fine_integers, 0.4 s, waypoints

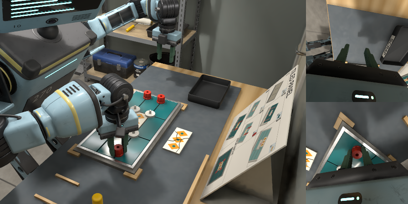R 512 -167 52, 0 0 -100, -63 -78 0, 28. L 433 348 121, 1 1 -100, 100 -8 1, 47. Base. Camera 874 -727 666, -34 76 -55, 90 44 4
51227,-16746,5200,-29596,10493,-31,2777,43322,34755,12147,-23088,-21302,-154,4664,0,0,0

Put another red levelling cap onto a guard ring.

51214,-16258,8454,-29984,9325,-26,0,43331,34745,12137,-23088,-21302,-155,4664,0,-14,-1
